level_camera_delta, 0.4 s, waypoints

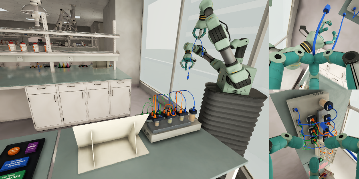R 495 208 1233, -16 84 -52, -24 -55 -80, 40, tips 0 -28 132, 24 14 133, -24 14 132. L 529 -58 1178, 12 91 41, -25 42 -87, 0, tips 0 7 132, 6 -5 133, -8 -4 133. Base. Camera 658, 1 33 94, 100 -4 0

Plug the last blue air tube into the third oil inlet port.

R500500500501500500499t500500500i500500500m500500500 L500500502500500500512t500484486i479513478m523512478 B500500500
